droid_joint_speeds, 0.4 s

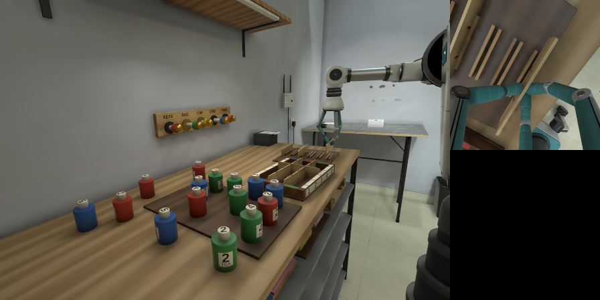R joints 75 91 -68 111 -90 91 13, 399 -443 81, 0 0 -100, -99 -11 0, 0, tips 0 -8 198, 4 3 198, -3 3 199. Torso joints 277. Base. Camera 104 604 303, 65 -72 -23, -75 -66 -5

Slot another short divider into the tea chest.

[0.04, -0.18, 0.09, 0.14, 0.00, 0.13, -0.20, 0.84, 0.000, 0.000, 0.000, 0.000, 0.000, 0.000, 0.000, 0.000, 0.000, 0.000, 0.000, 0.000, 0.000]
